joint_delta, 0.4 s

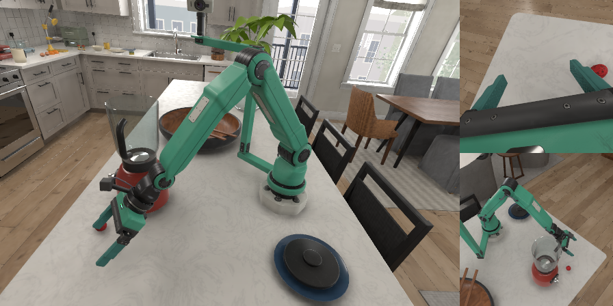R joints 16 33 109 -8 0, 575 -170 82, 69 -20 -70, -29 -96 0, 110. Camera 664 297 585, -65 -57 -50, -69 72 9

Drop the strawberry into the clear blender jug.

R561595405454497500
